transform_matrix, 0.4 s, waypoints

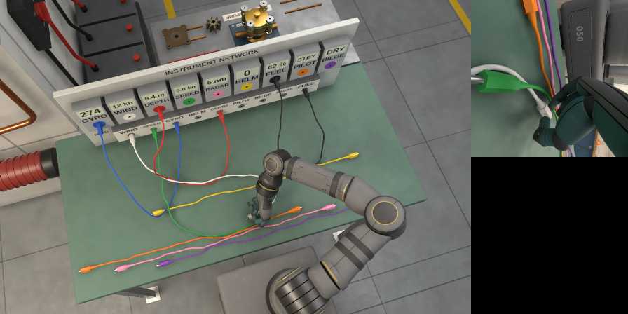R 319 37 8, 12 57 -81, -99 2 -13, 7, tips 15 25 89, 15 53 90, 5 37 62. Base. Camera 71 149 1181, 35 -10 -93, -29 -96 -1
matrix: 0.058 -0.991 0.118 0.319 -0.822 0.019 0.569 0.037 -0.567 -0.130 -0.814 0.008; gripper: 0.007; thumb: 0.015 0.025 0.089; index: 0.015 0.053 0.090; middle: 0.005 0.037 0.062
base: 0.000 0.000 0.000

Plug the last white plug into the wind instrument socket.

matrix: 0.053 -0.991 0.124 0.326 -0.820 0.028 0.572 0.038 -0.570 -0.132 -0.811 0.001; gripper: 0.012; thumb: 0.014 0.022 0.090; index: 0.014 0.057 0.091
base: 0.000 0.000 -0.001
